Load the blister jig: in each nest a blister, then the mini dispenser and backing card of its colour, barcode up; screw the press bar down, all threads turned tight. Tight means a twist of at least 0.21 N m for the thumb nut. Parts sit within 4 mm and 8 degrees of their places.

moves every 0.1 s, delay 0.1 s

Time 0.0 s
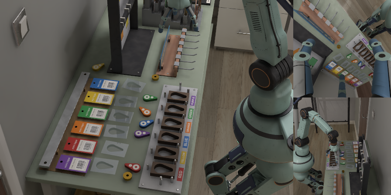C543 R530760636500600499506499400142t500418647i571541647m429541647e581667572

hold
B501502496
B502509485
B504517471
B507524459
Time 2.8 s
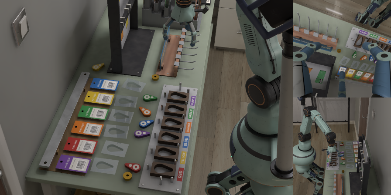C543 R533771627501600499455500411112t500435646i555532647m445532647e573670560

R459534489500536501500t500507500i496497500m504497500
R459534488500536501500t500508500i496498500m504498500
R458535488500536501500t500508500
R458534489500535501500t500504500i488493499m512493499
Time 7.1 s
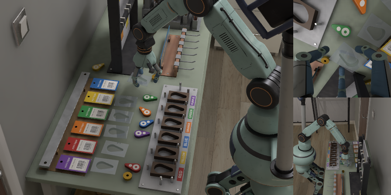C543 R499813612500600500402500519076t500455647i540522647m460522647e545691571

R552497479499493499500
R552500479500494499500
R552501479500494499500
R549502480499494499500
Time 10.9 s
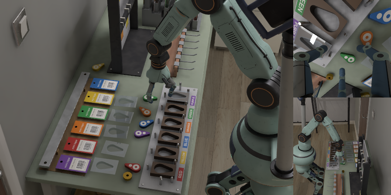C543 R507817593500600500400500510085t500450647i544525647m456525647e548684563

R451502495500503500500
R459504496500502501500
R473506497
R488507499
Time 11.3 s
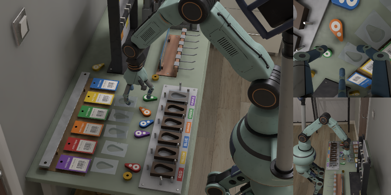C543 R486818591501600500401501514085t500450647i544525647m456526647e538692562

R497505500
hold
hold
R500500500
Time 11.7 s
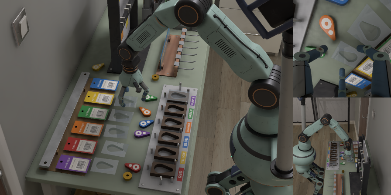C543 R483820590500600500401500514085t500450647i544525647m456526647e536694562

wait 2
R500505500
R500511500
R499512500
R499510500
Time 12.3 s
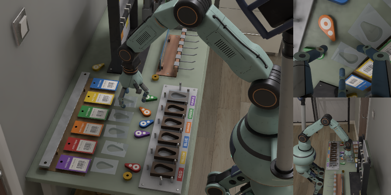C543 R483823590500600500401500514085t500450647i544525647m456526647e535696563

R500506499
hold
hold
hold
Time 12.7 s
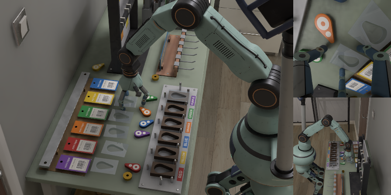C543 R483826590500600500401500514085t500450647i544525647m456526647e534697563

Rt500505500i495498500m504497500
hold
Rt500505500m504497500
Rt500501500i499500500m501500500
Rt500501500i499499500m502499500
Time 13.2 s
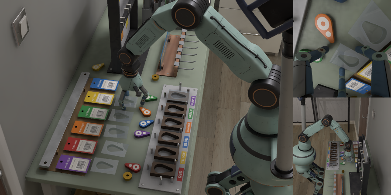C543 R483826590500600500401500514076t500454647i540523647m459523647e534697563

Rt500501500i498499500
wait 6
R500497500
R500491500
R503482498
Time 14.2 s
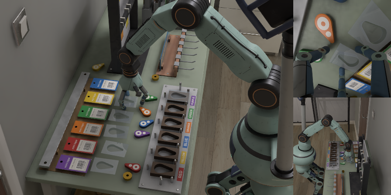C543 R483825590500600500401500514075t500456647i539523647m460522647e534697563

R507473492
R514472482
R524478470500501499500
R531488462
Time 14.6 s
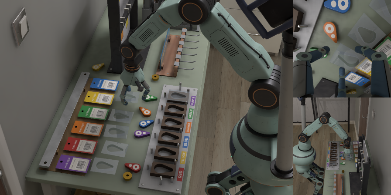C543 R486815586500600500401500514075t500456647i539523647m460522647e540689559

R534495458499501499500
R534499459499502500500
R534501459
R534501458500501499500
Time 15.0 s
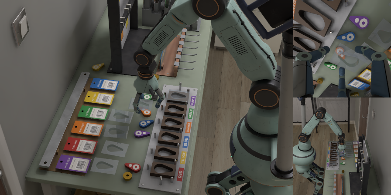C543 R500812569500600500401500517075t500456647i539523647m460522647e549679550

R534500458500501499500
R534500458499502500500
R534500459
R531502463499501499500
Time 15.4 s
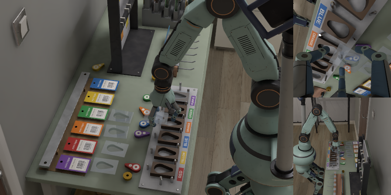C543 R515812551500600500402500519075t500456647i539523647m460522647e557673542

R524504470
R515505480
R508507490
R503506497
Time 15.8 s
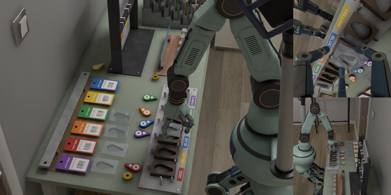C543 R525813538500600500402500520075t500456647i539523647m460522647e561671538

R501503499
hold
hold
hold
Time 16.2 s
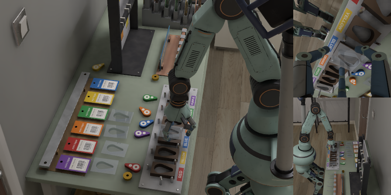C543 R526815537501600500402501520075t500456647i539523647m460522647e559671538

hold
R499506501
R499511501
R499512501
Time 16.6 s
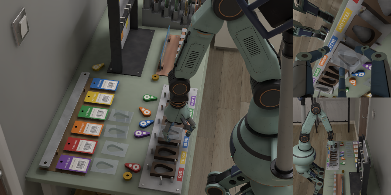C543 R526816537501600500402501520075t500456647i539523647m460522647e558672538

R500511500
R500510500
R500509500
hold
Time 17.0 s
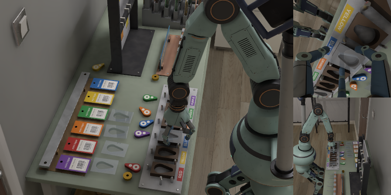C543 R526821537501600500402501520075t500456647i539523647m460522647e553675538

R500502500
hold
hold
hold
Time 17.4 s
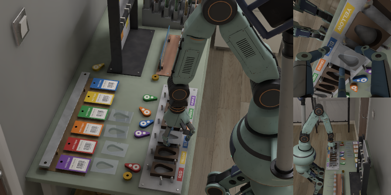C543 R526822537501600500402501520075t500456647i539523647m460522647e551676538

Rt500499500i499500500m501500500
Rt500497500i502501500m499501500
Rt500495500i504502500m497502500
R500499500501499499500t500495500i504503500m497503500
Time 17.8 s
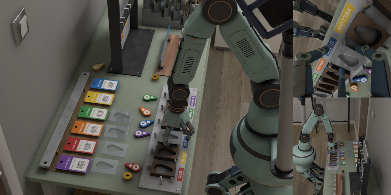C543 R526822537501600500402501520077t500454647i540523647m459523647e551676538

Ri503502500m497502500
R500500500500500500500
R500497500
R500491500
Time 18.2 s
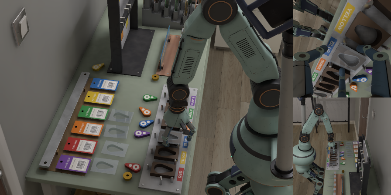C543 R526821537501600500402501519084t500450647i543525647m456525647e552675538

R493486498
R483483495500501500500
R470485492500504500500
R459491489500507500500
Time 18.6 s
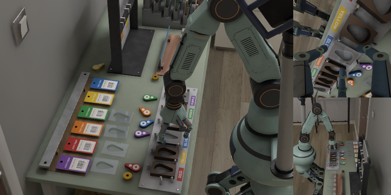C543 R521815536501600500402501521085t500450647i543525647m456525647e556673537

R453497488500508500500
R452500488500508500500
R451501487500509501500
R451501487499509501500
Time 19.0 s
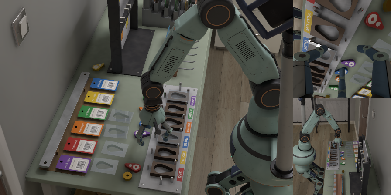C543 R498814530501600500406501534085t500450647i544525647m456525647e546679534

R453501488499509501500
R453502488500509501500
R460507489500507501500
R469512492500504501500
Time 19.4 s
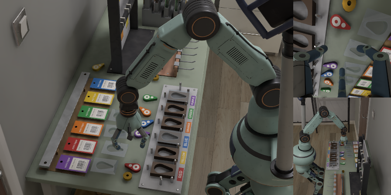C543 R481815525501600500411501545085t500450647i544525647m456525647e539686532

R481513495500502501500
R492511498
R499507500
hold
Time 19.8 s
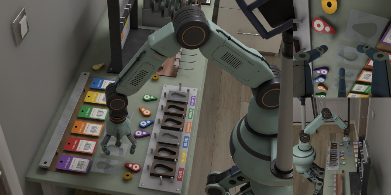C543 R474821524501600500412501547085t500450647i544525647m456525647e531693531

R500500500
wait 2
R500501500
R500505500
R500510500
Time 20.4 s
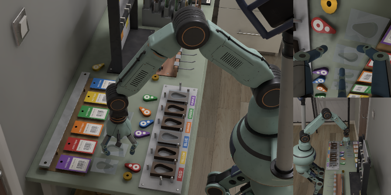C543 R474821524500600500412500547085t500450647i544525647m456525647e531693531

R500511500
R500510500
R500506500
hold
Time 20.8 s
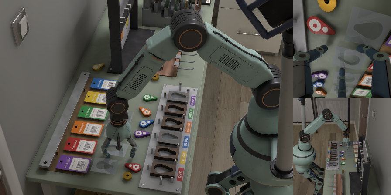C543 R474825524500600500412500547085t500450647i544525647m456525647e529695531

hold
Rt500505500i496497500m504498500
hold
Rt500505500i496498500m504498500
Rt500501500i498499500m502499500
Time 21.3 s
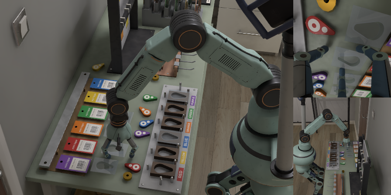C543 R474825524500600500412500547078t500454647i541523647m459524647e529696531

R500499500i499500500
R500495500
R501488499
R505478497
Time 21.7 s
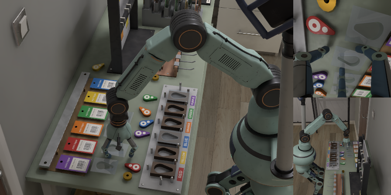C543 R474824524500600500412500547077t500455647i541523647m459523647e530694531

R511472494
R523475487500499500500
R534483480
R541490476500499499500
